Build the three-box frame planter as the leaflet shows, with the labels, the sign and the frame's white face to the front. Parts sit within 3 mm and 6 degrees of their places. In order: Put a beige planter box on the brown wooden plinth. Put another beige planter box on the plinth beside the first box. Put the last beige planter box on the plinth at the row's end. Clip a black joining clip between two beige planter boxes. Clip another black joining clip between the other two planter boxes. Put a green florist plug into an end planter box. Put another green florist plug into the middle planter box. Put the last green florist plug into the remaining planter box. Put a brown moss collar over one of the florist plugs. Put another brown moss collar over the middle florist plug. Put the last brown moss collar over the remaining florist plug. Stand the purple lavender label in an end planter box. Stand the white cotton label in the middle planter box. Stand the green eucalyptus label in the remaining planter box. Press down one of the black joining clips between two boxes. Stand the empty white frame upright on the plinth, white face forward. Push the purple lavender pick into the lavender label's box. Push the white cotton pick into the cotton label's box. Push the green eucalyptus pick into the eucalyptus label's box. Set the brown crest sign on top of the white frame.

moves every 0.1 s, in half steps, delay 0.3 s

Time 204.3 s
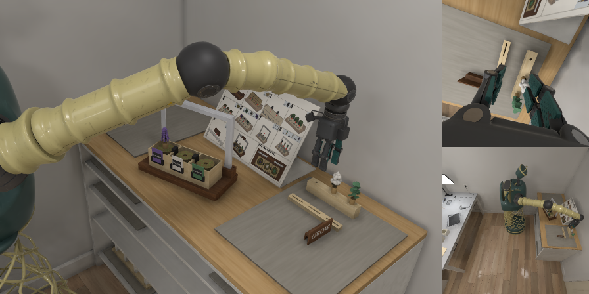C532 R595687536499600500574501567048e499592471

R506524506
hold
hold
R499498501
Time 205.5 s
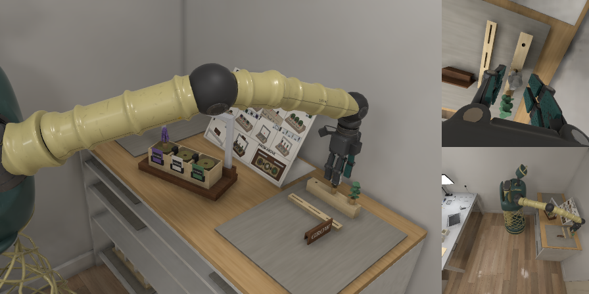C532 R604701537500600500575500566048e504607480

hold
R499500501
R499500501500500500472
hold
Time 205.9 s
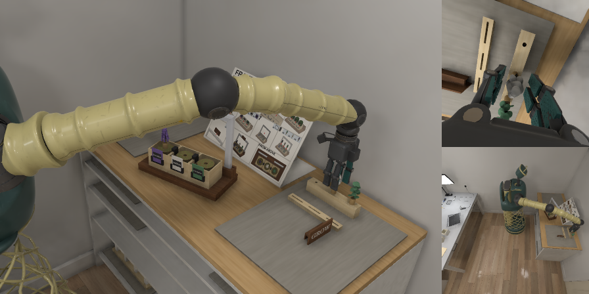C532 R604706537501600501575499566048e505610480

R497498500
hold
hold
hold
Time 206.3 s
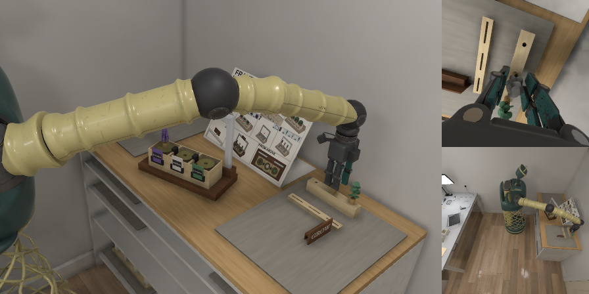C532 R604706537500600501575499566030e505610480

R500478500
R499456501
R496436501
R489432500
R467440499500498500500
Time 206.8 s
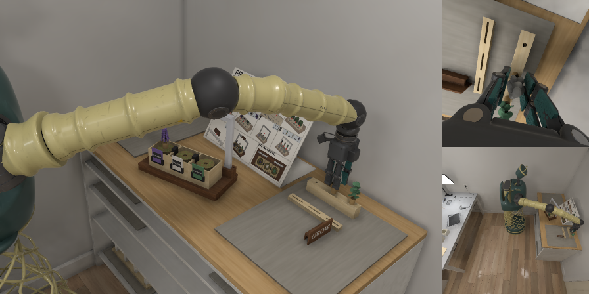C532 R605704537500600501575499566029e505609480

R442452499499496501500e477438458
R418466497499494501500
R401478497500494500500
R394484496499494501500
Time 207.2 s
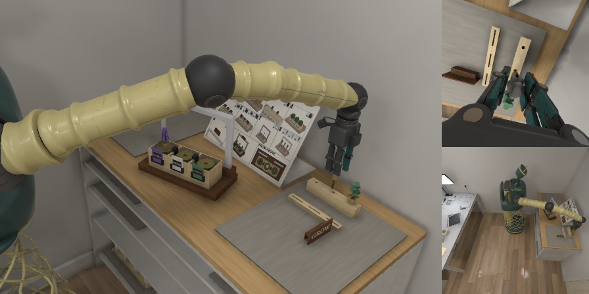C532 R601691537501600501575499566029e501600477

R394486496500492503500
R393488497500492503500
R394488496499492501500
R393488497499492501500
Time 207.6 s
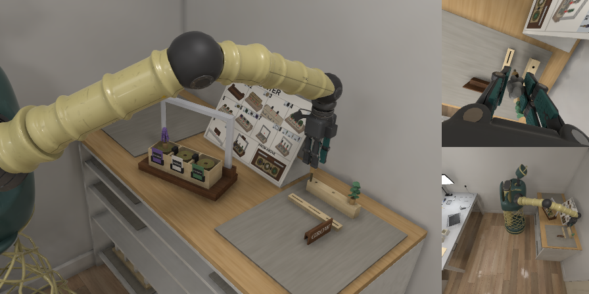C532 R581686536502600501572498570029e494584465

R391488499500494503500e465456462
R393488497500494503500e465460465
R394488499499492501500e463460472
R393488506499492501500e463462483
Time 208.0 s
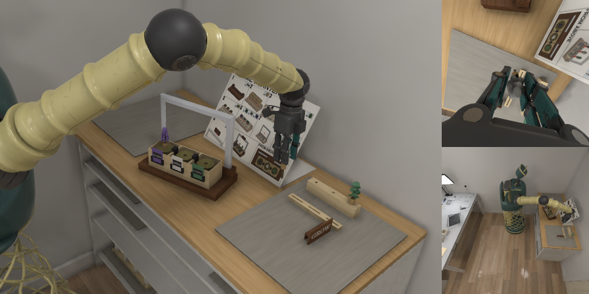C532 R558683536501600501567498574029e485571457

R394488516499492501500
R395488526500492503500
R401488534500492503500
R403490541499492501500
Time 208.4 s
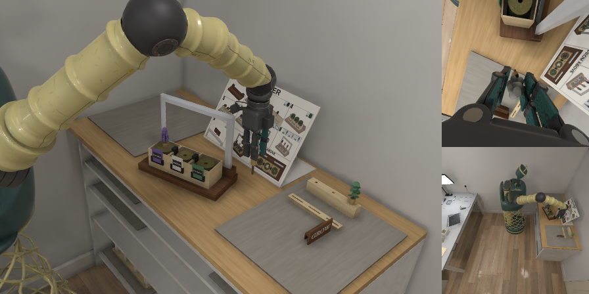C532 R535681537501600501563498577029e477561450

R404488548499492501500
R405488553500494503500
R410488554501494501500e479480535
R412490554501492501500
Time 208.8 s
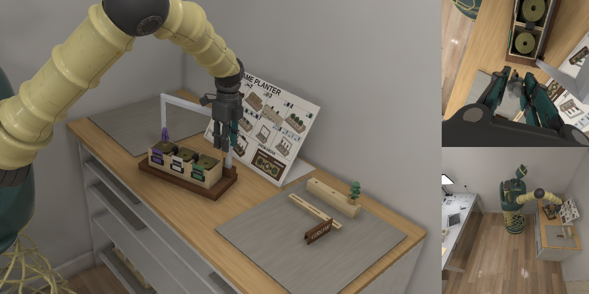C532 R513678544501600500558499581029e469553454

R415496554501492501500
R431512553500494500500
R451526547499496501500
R475534534500498503500
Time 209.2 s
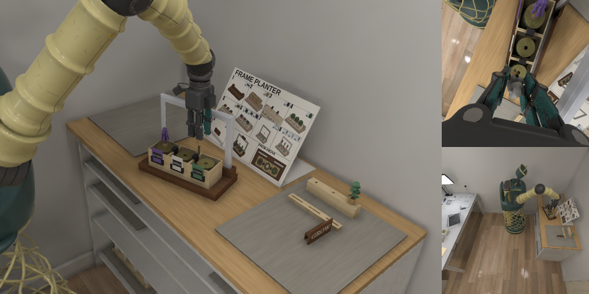C532 R493676556501600500554499584029e463548463

R494530517
R500518506
hold
hold
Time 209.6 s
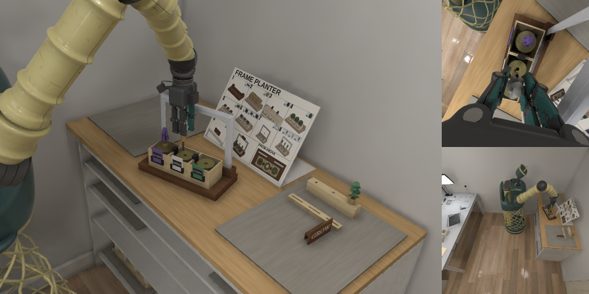C532 R482680566500600499551500586029e461547475

hold
hold
R503504500501500499500
R506506500501500496500
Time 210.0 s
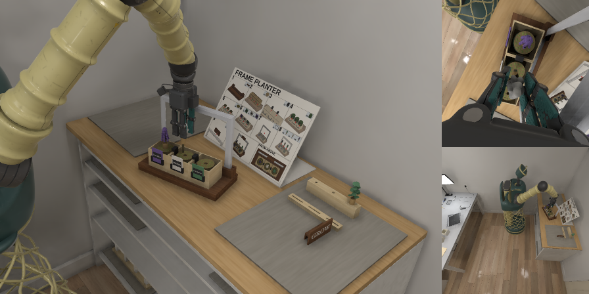C532 R481683566500600500551500586029e462548477

R504508499
R503508500500500497500
R503508500501500499500
R500510500
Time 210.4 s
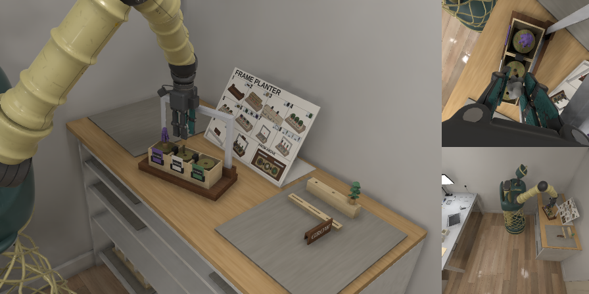C532 R482683566501600501551499586029e462547477

R499510499
R499510501
R499510501
R500510500
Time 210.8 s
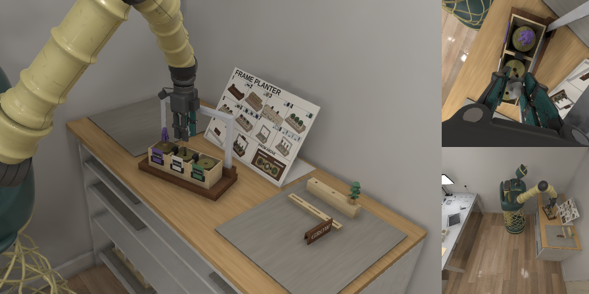C532 R483686566502600501551498586029e462548479

R500510500
R499510499
R497510500
R499508501
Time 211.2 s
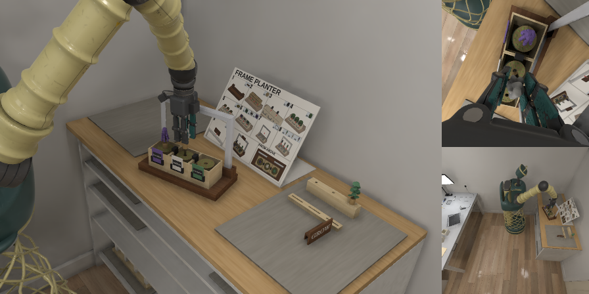C532 R483688566502600501551498586029e462548480

R500508500
R500508500
R499508499
R497508500
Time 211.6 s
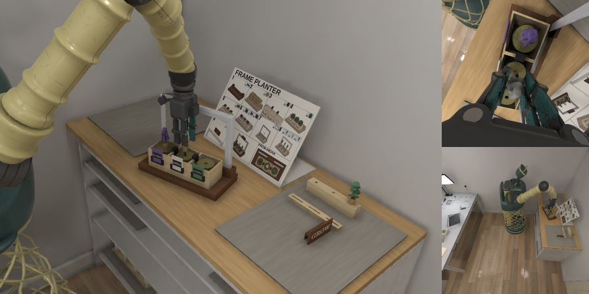C532 R483690566502600501551498586029e463549481

R497510500
R500510500
R500510500
R500508500
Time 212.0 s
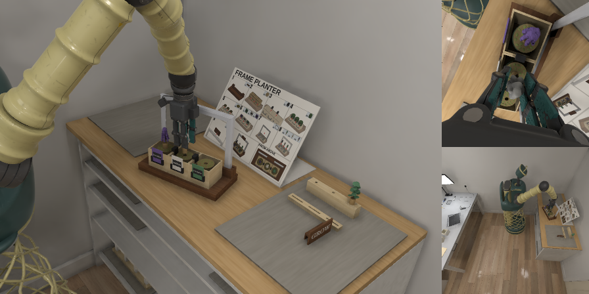C532 R483692566502600501551498586029e463549483

R499508501
R499508501
R500500500
hold
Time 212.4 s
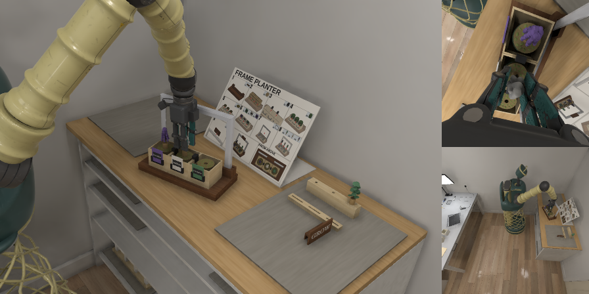C532 R483694566502600501551498586029e464550484

hold
hold
R499500501
hold
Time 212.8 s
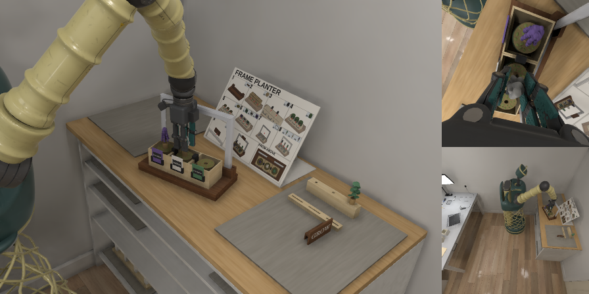C532 R483695566502600501551498586029e464550484

hold
R500500500500500500517
hold
hold
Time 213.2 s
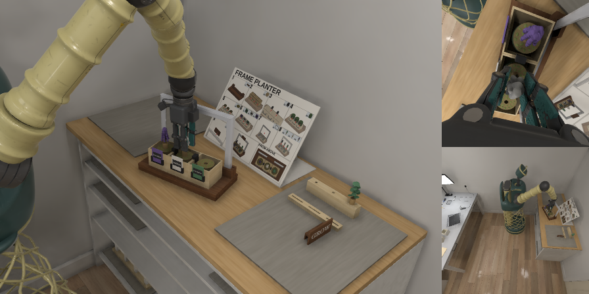C532 R483695566502600501551498586029e464550484

hold
hold
hold
hold
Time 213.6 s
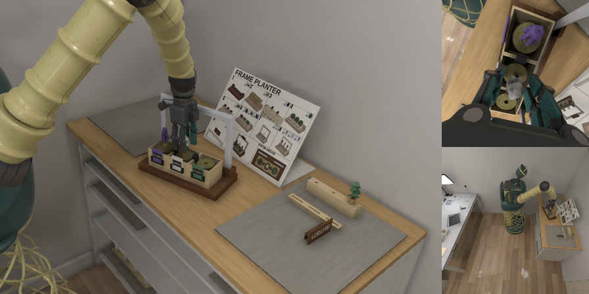C532 R483695566502600501551498586046e464550484

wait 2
R499488501
R499472501
R499458499
R500454497
R510456493500502500500
R521464484500502500505
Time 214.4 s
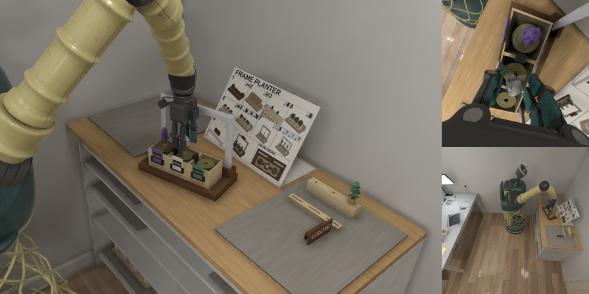C532 R483692566502600501551498586047e463549483

R541474473500502500500
R559486457499504501500
R575496447499506501497
R586502442500508500500
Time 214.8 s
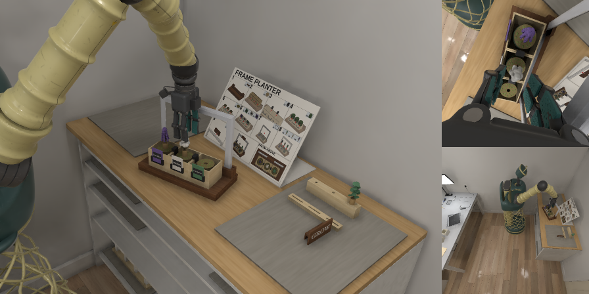C532 R485682564503600502552497586050e461547475

R588504440499508499500
R588504440499506499500e528526449
R592504445499506499500
R597506450500508500500
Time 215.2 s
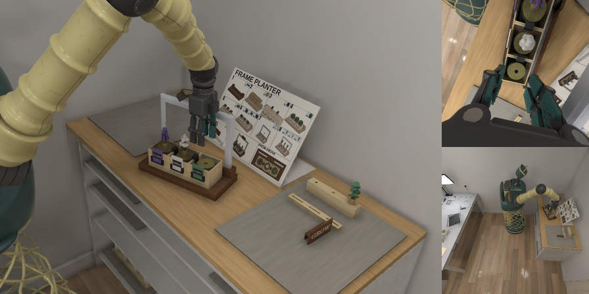C532 R501681553502600502555498583049e466550463

R600506462500508500500
R602506469499506499500
R603506476499506499500
R605504480499508499500
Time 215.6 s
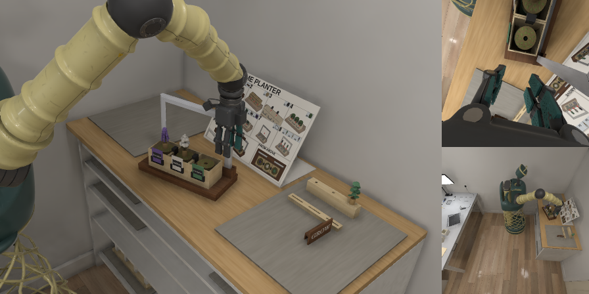C532 R521682540501600501560498580049e472557453

R607506483499508499500
R607506486499506499500e540548511
R607506488500506500500e540550514
R606506490501506499500e537548523
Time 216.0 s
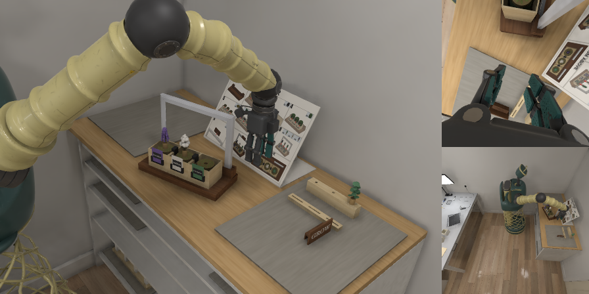C532 R544683534501600501564499577049e480565452

R606504490500508497500e535550530
R606504490499508499500
R607504491499506499500
R607506491500506497500
